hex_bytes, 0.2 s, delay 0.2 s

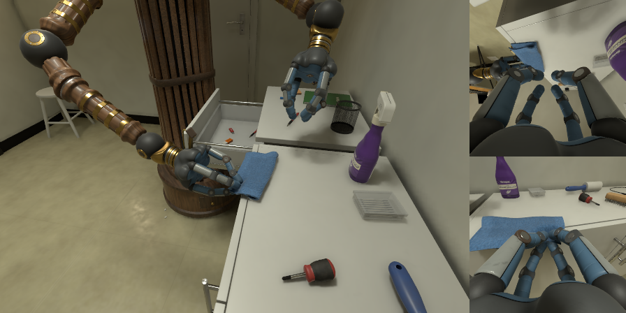R -2 421 452, 90 17 -41, -41 69 -59, 2, tips 0 -11 179, 14 1 180, -2 11 181, -16 2 180. L 179 276 585, -30 77 -57, 88 45 15, 28, tips 0 24 179, 24 0 179, 0 -23 179, -24 0 179. Camera 1223, 0 59 81, 100 1 0

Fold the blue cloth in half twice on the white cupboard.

8047F7801800800800FFF800800800800800800800800800800800800800800800800800800DB2800800800800800800800800800800800800
